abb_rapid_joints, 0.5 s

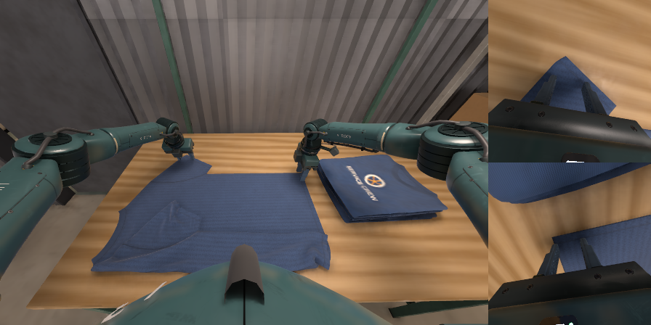R joints 88 28 -114 61 -79 68 -60, 580 -233 832, 0 0 -100, -100 -1 0, 40. L joints 83 25 -108 45 -88 51 -155, 681 266 832, 34 1 -94, 1 -100 0, 50. Torso joints 396. Base. Head 0 43. Camera 112 0 1329, 73 0 -68, 0 -100 0
T_ROB_R: MoveAbsJ [87.6,28.1,-113.6,60.7,-79.2,67.6,-59.9], vmax, fine, tool0;
T_ROB_R: g_MoveTo 40.3;
T_ROB_L: MoveAbsJ [82.5,24.8,-108.4,45.2,-88.3,51.5,-155.1], vmax, fine, tool0;
T_ROB_L: g_MoveTo 49.7;
Set_torso [395.5];
Set_base [0.0,0.0,0.0];
Set_head [0.1,42.9];

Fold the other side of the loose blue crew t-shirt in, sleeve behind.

T_ROB_R: MoveAbsJ [85.6,27.2,-113.7,58.8,-79.5,66.1,-60.5], vmax, fine, tool0;
T_ROB_L: MoveAbsJ [80.5,23.6,-108.1,42.6,-88.1,50.1,-156.3], vmax, fine, tool0;
Set_base [-0.1,0.0,0.0];
